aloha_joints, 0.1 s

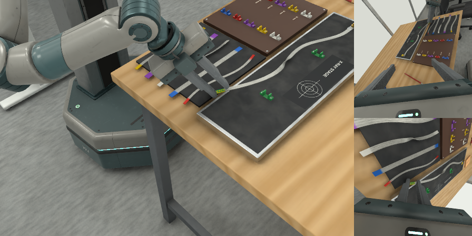R joints 48 40 -38 101 -110 80 -105, 688 -198 829, 33 47 -82, 46 68 57, 23. L joints 28 51 6 111 91 -85 135, 605 361 984, 51 -64 -57, -86 -41 -30, 128. Torso joints 612. Camera 1043 -678 1394, -48 46 -75, 74 67 -6
[0.485, 0.899, 0.105, 1.939, 1.581, -1.479, 2.352, 1.00, 0.838, 0.696, -0.661, 1.758, -1.927, 1.401, -1.832, 0.18, 0.612]

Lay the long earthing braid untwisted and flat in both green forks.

[0.486, 0.898, 0.104, 1.937, 1.581, -1.479, 2.351, 1.00, 0.839, 0.691, -0.664, 1.755, -1.931, 1.399, -1.831, 0.17, 0.612]
